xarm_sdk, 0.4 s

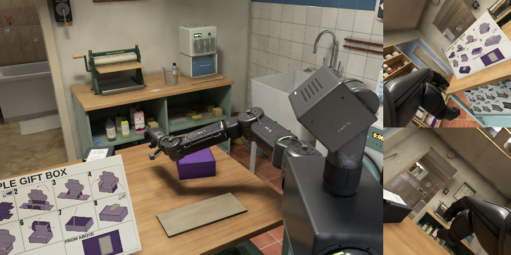R 574 -652 152, 45 -59 -67, 41 -53 74, 26, tips 13 20 105, 17 59 105, 4 59 105, -10 59 102, -23 61 92. L 504 153 193, 38 -19 -91, -81 41 -42, 48, tips 13 -9 104, 17 -70 105, 3 -70 105, -11 -71 102, -23 -72 92. Base. Camera 286 569 765, 8 -91 -41, -100 -8 -3
right.set_servo_cartesian([573.9, -651.9, 151.8, 132.1, -0.1, 37.5])
right.set_gripper_position(275)
right.move_thumb(12.6, 20.2, 104.5)
right.move_index(17.4, 58.8, 105.4)
right.move_middle(3.7, 58.9, 105.2)
right.move_ring(-10.3, 59.4, 102.0)
right.move_little(-23.1, 60.8, 92.1)
left.set_servo_cartesian([504.3, 153.3, 192.7, -155.2, 0.1, -116.7])
left.set_gripper_position(507)
left.move_thumb(12.8, -9.2, 104.3)
left.move_index(17.3, -69.7, 105.1)
left.move_middle(3.4, -70.1, 105.4)
left.move_ring(-10.8, -70.7, 102.5)
left.move_little(-23.1, -71.7, 91.9)
base.move(0.0, 0.0, 0.0)

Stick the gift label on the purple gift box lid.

right.set_servo_cartesian([573.7, -651.2, 152.4, 132.1, -0.1, 37.5])
right.move_thumb(12.6, 19.9, 104.6)
right.move_index(18.1, 59.1, 105.3)
right.move_middle(3.7, 59.0, 105.2)
right.move_little(-23.0, 60.7, 92.1)
left.set_servo_cartesian([504.3, 153.8, 192.6, -155.2, 0.0, -116.7])
left.set_gripper_position(504)
left.move_thumb(12.0, -8.8, 104.3)
left.move_index(17.4, -69.7, 105.1)
left.move_middle(3.5, -69.6, 104.7)
left.move_ring(-10.8, -70.3, 102.5)
left.move_little(-23.1, -72.2, 91.6)
base.move(103.9, 49.7, -1.7)
